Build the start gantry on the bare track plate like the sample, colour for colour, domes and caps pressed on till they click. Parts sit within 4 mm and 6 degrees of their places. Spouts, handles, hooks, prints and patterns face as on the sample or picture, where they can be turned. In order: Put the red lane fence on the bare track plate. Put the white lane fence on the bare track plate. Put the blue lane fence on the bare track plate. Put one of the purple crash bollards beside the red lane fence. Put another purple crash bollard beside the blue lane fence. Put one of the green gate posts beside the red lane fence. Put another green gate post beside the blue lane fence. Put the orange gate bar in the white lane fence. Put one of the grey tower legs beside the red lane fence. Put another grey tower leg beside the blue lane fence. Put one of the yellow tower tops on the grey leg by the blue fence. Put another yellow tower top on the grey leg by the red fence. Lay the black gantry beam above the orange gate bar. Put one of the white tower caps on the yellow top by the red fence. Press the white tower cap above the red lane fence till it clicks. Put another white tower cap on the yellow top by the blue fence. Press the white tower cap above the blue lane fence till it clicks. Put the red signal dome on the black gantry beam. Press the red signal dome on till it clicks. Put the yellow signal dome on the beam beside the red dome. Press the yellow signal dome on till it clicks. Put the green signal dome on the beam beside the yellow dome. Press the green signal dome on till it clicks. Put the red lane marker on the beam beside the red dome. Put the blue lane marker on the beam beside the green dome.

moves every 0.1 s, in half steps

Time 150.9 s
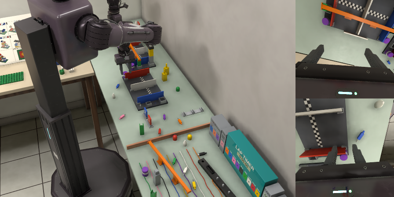C540 R460775632500600500406500467039e498681578 L441751717500600500551500414110e379648690

R516494395e555484436
R516496397e548494432
R516496395e543496427
R516496395
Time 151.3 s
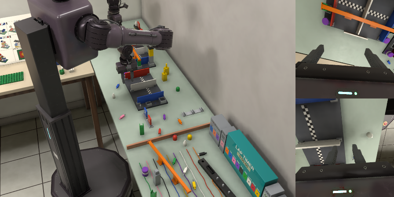C540 R464774609500600500406500467039e510678562 L441751717500600500551500414110e379648690

R516498395
R516498395
R516498397
R516498397
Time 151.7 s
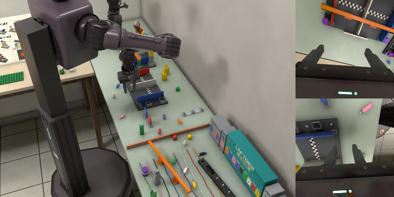C540 R468774586500600500406500467039e517677541 L441751717500600500551500414110e379648690

R518498397
R518500397
R516500397
R516500397
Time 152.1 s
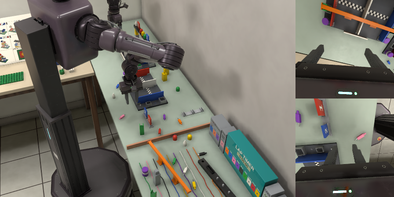C540 R472774564500600500406500467039e517673516 L441751717500600500551500414110e380648690

R516500397
R516500397
R518500397
R518500397
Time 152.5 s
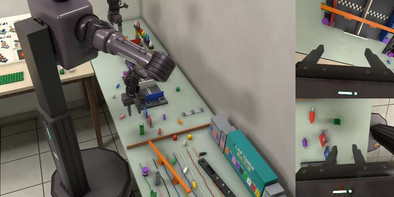C540 R476774541500600500406500467039e505664486 L441751717500600500551500414110e380648690

R516500397
R516502397
R516502395
R516502397
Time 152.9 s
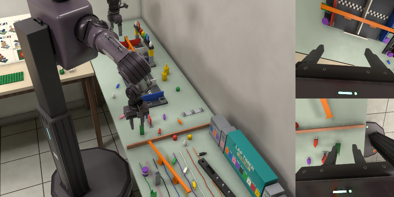C540 R480774518500600500405500467039e483651466 L441751717500600500551500414110e380648690

R515502398e420454466
R517504399
R518506397
R516506397
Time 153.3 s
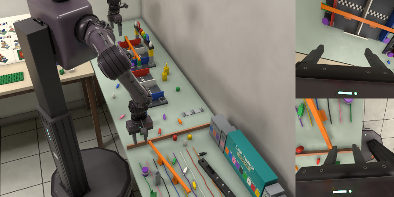C540 R484775495500600500406500467039e468641460 L441751717500600500551500414110e380648689

R514508402e474482497
R513510406e482490497
R513514416e494498498
R511516428
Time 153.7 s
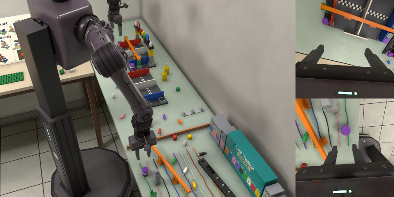C540 R487778475500600500406500467039e464638460 L441751716500600500551500414110e380648689

R507520444
R505524458
R502524476
R501520490
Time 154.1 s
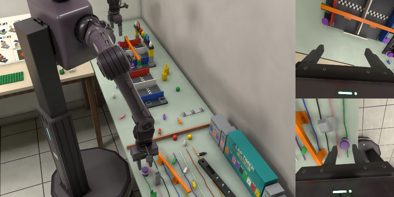C540 R489784467500600500406500467039e468641460 L441751716500600500551500414110e380648689

R499512498
hold
hold
hold
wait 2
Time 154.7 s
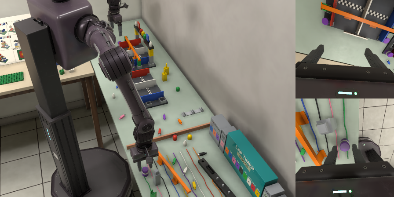C540 R489785467500600500406500467039e469642460 L441751716500600500551500414110e380648689

R495500503
R495500505
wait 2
R498500499500500500514
hold
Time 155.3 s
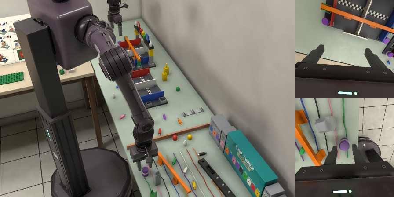C540 R488785468500600500406500467039e469643460 L441751717500600500551500414110e380648689

R500498500
hold
hold
hold
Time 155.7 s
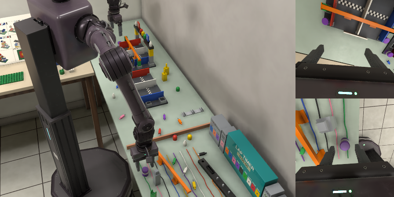C540 R489785468500600500406500467053e469642460 L441751716500600500551500414110e380648689

R496500499
R498508499
R500516500
R502524501e536516512
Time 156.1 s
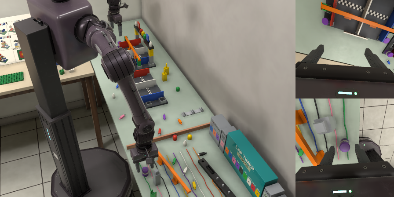C540 R489787468500600500406500467053e471644461 L441751716500600500551500414110e380648689

R500526500e547518517
R498522499e539516515
R496516499e530512512
R496510501
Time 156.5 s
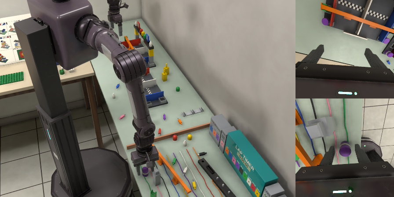C540 R489792468500600500406500467053e479647464 L441751716500600500551500414110e380648689

hold
hold
R498498499501500498464
hold
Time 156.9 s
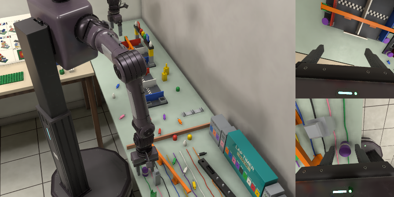C540 R489792468500600500406501467053e480648464 L441751717500600500551500414110e380648689

hold
hold
hold
hold
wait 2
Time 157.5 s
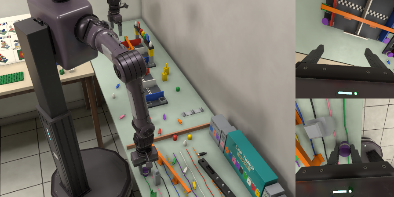C540 R489792468500600500406501467028e480648464 L441751716500600500551500414110e380648690

R498486499e499488502
R498472501e494474500
R497458510e486462498
R498450524e482456499
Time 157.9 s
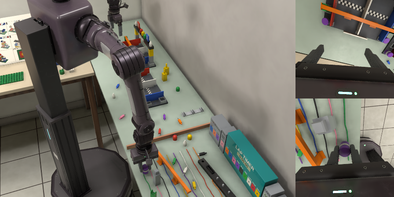C540 R489787469500600500406501467028e478642464 L441751716500600500551500414110e380648690

R494450546
R494454569
R493460585
R493466593
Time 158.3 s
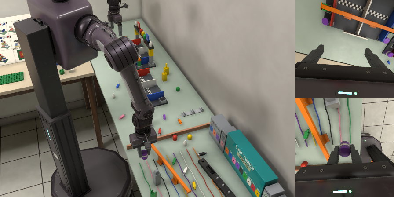C540 R488777483501600500406501467028e474635464 L441751717500600500551500414110e380648689

R491472599
R491478599
R491484601
R491486599
